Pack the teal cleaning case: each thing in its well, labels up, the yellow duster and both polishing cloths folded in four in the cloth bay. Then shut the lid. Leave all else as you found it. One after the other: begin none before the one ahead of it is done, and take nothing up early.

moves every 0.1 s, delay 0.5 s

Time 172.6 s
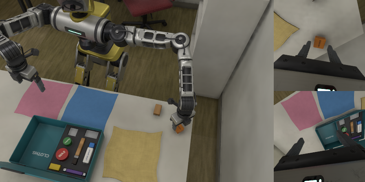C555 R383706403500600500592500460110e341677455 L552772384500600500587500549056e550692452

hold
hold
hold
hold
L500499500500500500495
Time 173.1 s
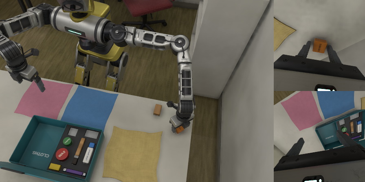C555 R383706403500600500592500460110e341677455 L553777385500600500587500549053e549693450

hold
L500500500500500500495
hold
L500500500500500500495
hold
L500500500500500500495
hold
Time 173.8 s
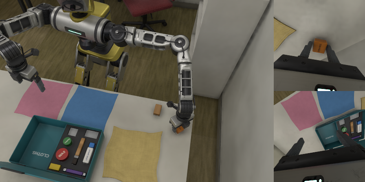C555 R383706403500600500592500460110e341677455 L552777385500600500587500549043e549693450

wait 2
L500495500
L500488500
L499480500
L497475500
L488474499500502500500
L476476498500504500500
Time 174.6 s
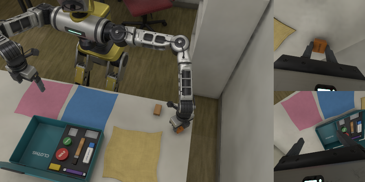C555 R383706403500600500592500460110e341677455 L553777384500600500587500549039e549693450

L467481498500505500500
L462486497500506500500
L460490497500506500500
L459491497500506500500
L460490497500507501500
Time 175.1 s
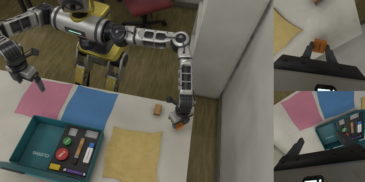C555 R383706403500600500592500460110e341677455 L549766384500600500588500547039e550691453

L460490497500507501500
L460490497500506500500
L459491497500506500500
L459491498501507500500
L460490498501507500500
